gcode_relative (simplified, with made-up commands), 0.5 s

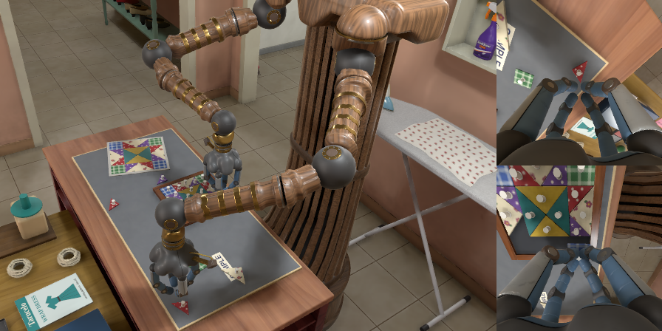R 449 81 956, 0 0 -100, -74 67 0, 5, tips 0 -13 178, 12 0 179, 0 12 178, -13 -1 178. L 775 410 971, -1 0 -100, 9 100 0, 17, tips 0 18 178, 18 0 179, 0 -18 179, -18 0 178. Base. Camera 1103 1229 2078, -44 -66 -61, -86 51 6

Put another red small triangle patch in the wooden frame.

T1 G91 G1 X0.9 Y-2.0 Z-0.7 A0.0 B0.0 C0.0 S0.0
T2 G91 G1 X-0.2 Y-2.3 Z0.5 A0.0 B0.0 C0.0 S16.4
